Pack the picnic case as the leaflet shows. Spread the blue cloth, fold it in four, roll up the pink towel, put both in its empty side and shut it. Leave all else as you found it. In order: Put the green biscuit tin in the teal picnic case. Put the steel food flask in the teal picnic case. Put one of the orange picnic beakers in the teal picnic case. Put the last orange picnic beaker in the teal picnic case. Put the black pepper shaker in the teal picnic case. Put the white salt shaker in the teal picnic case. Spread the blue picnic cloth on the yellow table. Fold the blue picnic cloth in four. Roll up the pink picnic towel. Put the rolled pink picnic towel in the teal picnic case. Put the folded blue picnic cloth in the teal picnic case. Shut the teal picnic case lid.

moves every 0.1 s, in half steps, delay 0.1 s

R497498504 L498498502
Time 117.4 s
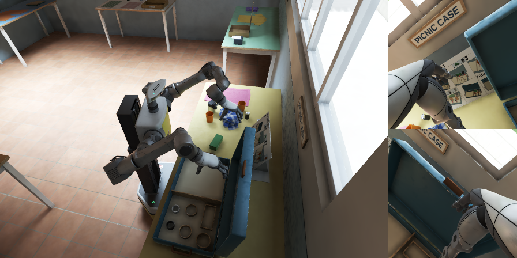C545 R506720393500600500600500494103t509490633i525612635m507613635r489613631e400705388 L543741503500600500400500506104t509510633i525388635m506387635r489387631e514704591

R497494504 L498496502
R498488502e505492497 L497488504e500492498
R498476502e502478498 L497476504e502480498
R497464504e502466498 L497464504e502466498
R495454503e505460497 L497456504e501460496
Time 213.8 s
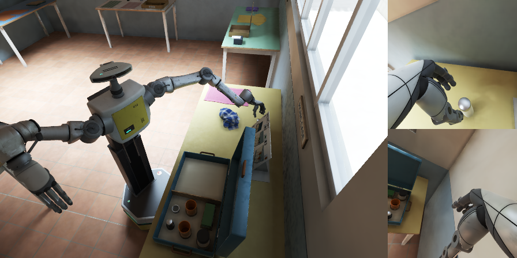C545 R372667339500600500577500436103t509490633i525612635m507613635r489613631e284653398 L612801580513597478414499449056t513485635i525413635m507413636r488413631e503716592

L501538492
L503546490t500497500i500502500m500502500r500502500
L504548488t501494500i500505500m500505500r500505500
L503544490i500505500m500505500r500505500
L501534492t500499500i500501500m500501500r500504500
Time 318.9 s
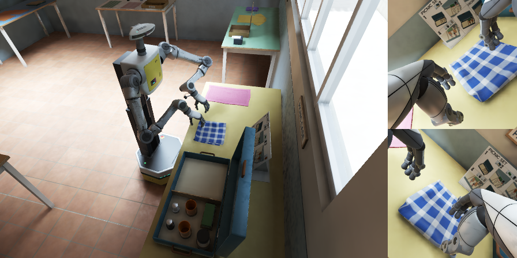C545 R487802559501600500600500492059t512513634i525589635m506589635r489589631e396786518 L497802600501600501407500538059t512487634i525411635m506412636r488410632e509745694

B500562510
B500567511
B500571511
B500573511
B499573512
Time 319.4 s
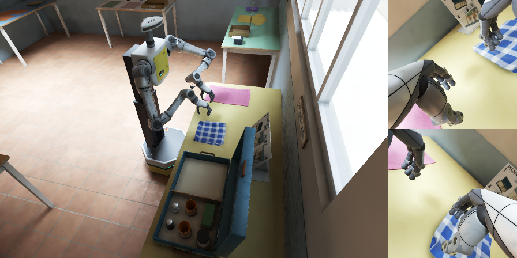C545 R503802596500600500600500496059t512513634i525589635m506589635r489589631e411785549 L511802637501600501406500534059t512487634i525411635m506412636r488410632e518745728

B499573512
L498498500 B500571512
B500569511
B500564510
B500558509
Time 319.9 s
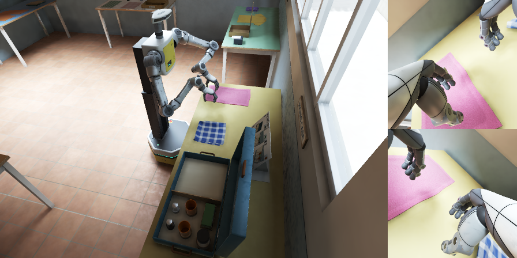C545 R517802636500600500600500500059t512513634i525589635m506589635r489589631e428785585 L524802678500600501405500530059t512487634i525411635m506412636r488410632e527745769

B500552509
B500545508
B500537506
B500528504
B500519503
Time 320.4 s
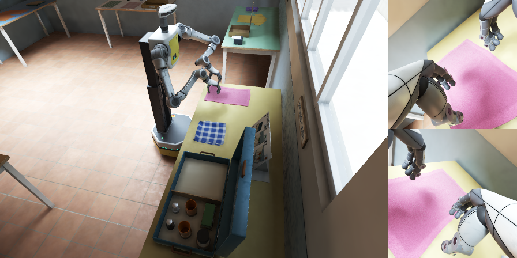C545 R526802665500600500600500503059t512513634i525589635m506589635r489589631e438785611 L531802706500600500404500528059t512487634i525411635m506412636r488410632e532745797

B500510501
hold
hold
hold
hold
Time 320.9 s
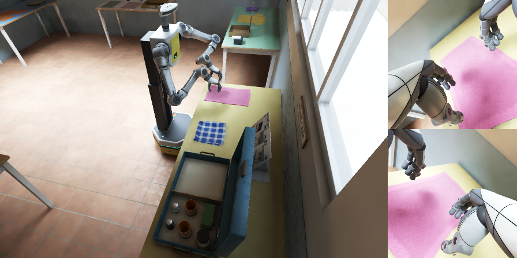C545 R528802670500600500600500503059t512513634i525589635m506589635r489589631e440785616 L533802711501600501404500527059t512487634i525411635m506412636r488410632e533745803

hold
R487506506500502500500t501503500i500498500m500498500r500498500 L491506507500502500500t501496500i500503500m500503500r500502500
R475516509500504500500t501506500i500495500m500495500r500495500 L480516511500506500500t501494500i500505500m500505500r500505500
R453532518500506500500i500495500r500495500 L465530519500510500500i500505500m500505500
R436542523500508500500t501504500i500495500m500495500r500495500 L454542528498512500500t501496500i500505500m500505500r500505500
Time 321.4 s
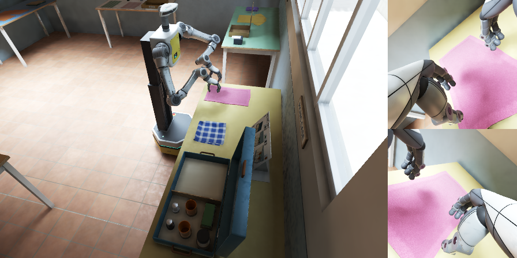C545 R526804670500600500600500502054t513516634i525586635m506587635r489587631e438787617 L531804712500600501404500529053t513484634i525414635m506414636r488413632e532746804

R427550528498510500500t501504500i500495500m500495500r500495500 L447550533498514500500t500501500i500501500m500501500r500505500e475522537
R430548527498512500500t500504500i500498500m500499500r500497500 L449550533500514502500t501490498i500505499m500503499
R445540521t501517497i499491499m500496499 L460538525500512502500t500499500i500501500m500502500r500501500
R464526513500506502500t500501500i500499500m500499500 L473526516t500498500i500501500r500501500
R483512506 L487512508500504500500t500488498i500507499m500505499
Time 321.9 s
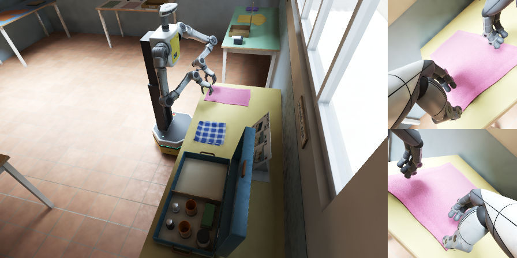C545 R509815676501600500600499494038t515526633i525578635m506581635r489581631e420792623 L520815719500600500408500540040t514476633i525420635m506420635r488419632e526752812

Lt500501500i500501500m501500500
Lm500499500
hold
Rt500499500
hold
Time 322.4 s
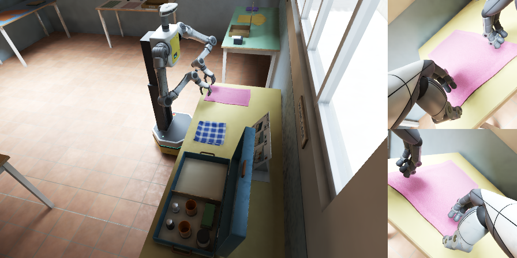C545 R507817677500600499600500492041t514523634i525579635m506580635r489581631e418793624 L518817720500600500409500541040t514477634i525421635m506421635r488420632e525752813

R502504498 L502504498
R508514497502500502500 L510514497500498502500
R515520496501500504500 L517520496501498504500
R517522496501502504500e519498497 L519522495503498506500
R508526497 L508524497
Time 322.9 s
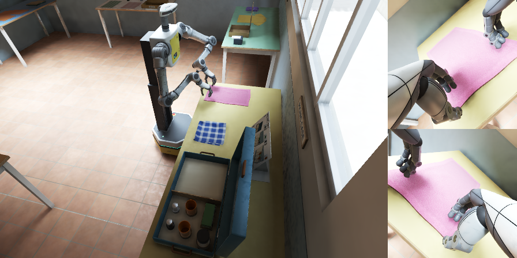C545 R510820676498600500600502492041t514522634i525579635m506580635r489581631e420793624 L521820719498600501409498541042t514478634i525420635m506420635r488420632e525753813

R492532501500500500500 L492530501500500500500e494512497
R471526508 L471528508e486520500
R452514513499498496500 L452514511499500496500e481524505
R443504514499500494500r500499500 L441504514497502495500e475528507
R440502514499500494500m500499500 L439502516497502494500e475530509
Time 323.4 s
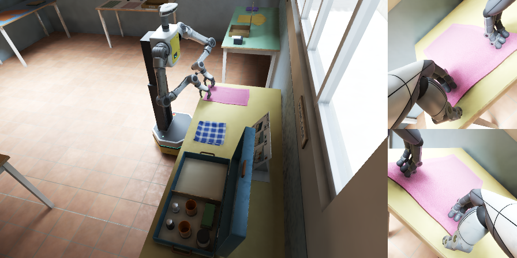C545 R506825677498600500600502492042t514522634i525580635m506580635r489581631e415793624 L517825720498600501408498540042t514478634i525420635m506420635r488420632e523756812

R450504511500500486500t500503500i500497500m500497500r500497500 L452506513494500487500t500497500i500503500m500503500r500503500e471534508
R467508507498500473500t500507499i500496499m500498499r500495500 L466508509489500476500t500496500i500502500m500501500r500505500e465536507
R477510505497500465500t500500501i500499500m500499500r500499500 L477510507486500468500t501485497i500507499m500504499e463536507
R479510503497500463500t500501500i500498500m500497500r500499500 L479510507485500466500t500499500i500501500m500502500r500501500e463536505
R481510503497500461500t500505499i500497500m500499500r500497500 L481510507485500466500t499501500m500500501r500501500e465534503
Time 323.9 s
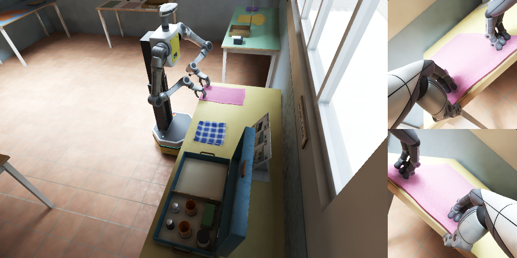C545 R496827680519598498598481492037t514525634i525577635m506578635r489577631e398791625 L507827723517598492410519540030t515469633i525424635m506423635r488424632e514765814

R482510501497500461500t501519496i499490498m500495499r500495500 L483510506485500466500t500494499i500505499m500502500r500503500e465534501
R483508504497498465500t500501500i500499500m500498500r500498500 L485510504486500468500t502477494i499514497m500507498e470528498
R488506502498498471500t499497502i500499501m500496501r500499500 L487506504487500474500t504465486i498521494m500512496e478522497
R492506501499500476500t499496502i501499501m500497501r500497500 L492504503491500479500t498509503i500497502m500501501r500503500
R496504499499500478500i500497500m500496500 L496504501491500481500t496518506m500500502
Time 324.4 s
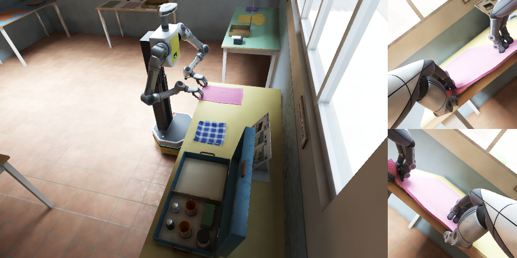C545 R493828680544590496589455493027t515531634i525573635m506574635r489573631e382788627 L505828723541589481419545537005t519452628i524433633m506429633r488427632e507772814

R494504499497500475500t501516496i499491498m500495498r500495500 L498504502491500479500i501493502m500501502r500504500
R494504499498500471500t500501500i500499500m500498500r500499500 L495504503489500476500m500504500
R494500501t500500501i500498501m500497501r500496500 L495500503492500483500m500505500r500505500e479514503
R500496502500498500500t499498502i500497501m500496501 L498496500500500500500m500505500
R504492499501500518500t500503501i500495500m500494500r500495500 L504492499508500517500m500505500r500504500
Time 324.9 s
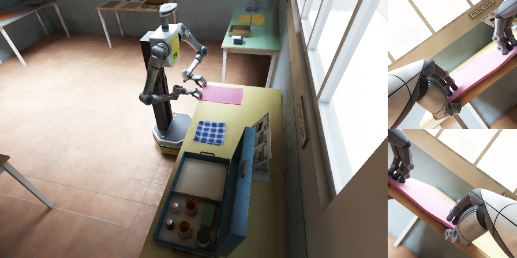C545 R493829680561579495579438494018t516535634i525568636m506569636r489567632e379787627 L504829724556579475428562532025t515470634i525426636m506432635r488434632e502777813

R508488497502500529500t500505499i500496499m500497499r500496500 L506490499512500528500t501492498i500505499m500502499r500501500
R508488497503500535500t502522492i499487496m500492497r500494500 L506490499514500532500t502475492i499514496m500506497
R506490499503500537500t504534484i497480492m499489495r500495500 L506490497515500534500t504463484i498521493m500510495e528474504
R506492501503502539500t503530485i497482492m499490496 L506490497515500534500t504468484i498519493m499511495e532472500
R506492501503500539500t503528485 L506492497517500535500t502476487m499510496r500501500e530472500
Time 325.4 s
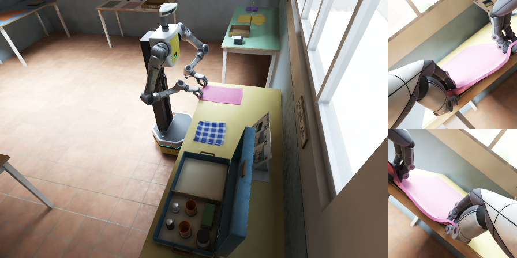C545 R494827680538592497592462493001t518545632i524562635m506563634r489560632e381789630 L505827723534593484415537538000t519452629i524435633m507438633r488435632e506772816

R506492499501500536500t503529485i498480492m500491496 L506492497516500532500t502478489i498515494m500509497r500502500e527476498
R506492499502500533500t503530484i498479491m500490496r500499500 L506490499512500528500t501485493i498512496m500507498r500503500e527476498
R504492501501500522500t504531483m500489496 L504490499509500519500t500491497i499508498m500505499r500503500
R502494500500500512500t504533482i493480491m500488495r500498500 Lt499494498
R483494504498500498500t504534481m500488495 L485494504499500496500t500493498r500502500
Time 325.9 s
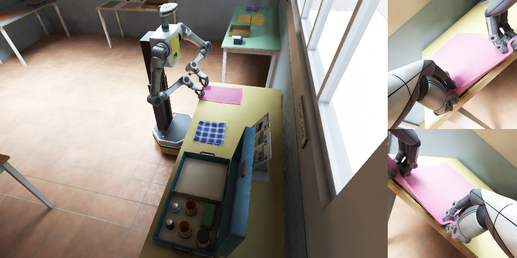C545 R495825680512599499599488493000t518546632i532559634m506562635r489558632e395793629 L506825723510599495409511541000t518453630i525435634m506438634r489439632e513766816

R456492508499500482500t504535480i489482491m499487494r500498500 L458492512492500483500t500492497i499508498m500506498
R438488513498500473500t504535480i489481491 L439488518489500476500t500490496i499509497e457536506
R437486515497500475500t504535480 L437486517489500478500t501486494i498511496m500507497e459534502
R464482509499500490500t504534480i490478490r500499500 L464482509497500492500t501481492i498514495m500509496r500501500e482516501
R504478499502500512500t504533481i494474488 L504478499507500511500t502478489i498516494m499510496e512490498
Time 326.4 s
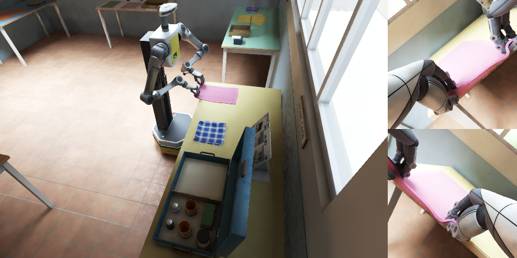C545 R486823682525597498596474493000t518549632i527563636m506561634r489556632e380789631 L497823726523597489412526540000t518453631i525436634m507439635r489440632e506772817

R532472490504500531500t504533481m500488495 L534474491513500526500t503474486i498519492m499512495e539466495
R540472489503500537500t504533481 L540472489515500534500t502477488i498517493m499511495r500501500e547458494
R538478491503502537500t504532481 L538478491515498534500t503474486i497520492m500512494e547458493
R533490493501504536500t504533480i495472487 L533490493516496532500t503470483i496522491m500514494
R531502492501506536500t504533480 L532502490514494532500t503470483r500501500
